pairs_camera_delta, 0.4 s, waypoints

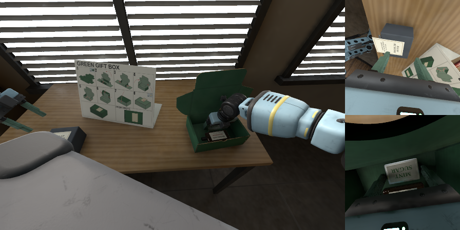R 218 56 643, -5 44 90, 98 -13 12, 95. L -539 24 486, 42 60 68, -2 -74 67, 67. Base. Head 22 48. Camera 538, 0 -67 -74

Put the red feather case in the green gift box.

R: position x=+1 y=-22 z=-37 grip=+5 | L: position x=-2 y=+6 z=+0 rotation rx=+0.4 ry=-5.8 rz=-9.9 | base forward=+0 left=+0 turn_left=+0.0
